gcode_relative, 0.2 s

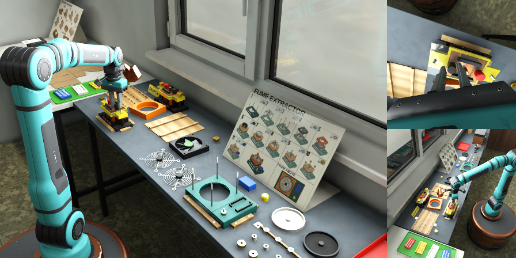R 365 456 103, 0 0 -100, -72 69 0, 26. Base. Camera 180 -1197 894, 27 83 -49, 95 -32 -2

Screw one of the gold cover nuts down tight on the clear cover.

G91 G1 X-2.6 Y15.6 Z20.8 A0.1 B0.1 C12.1 S25.9
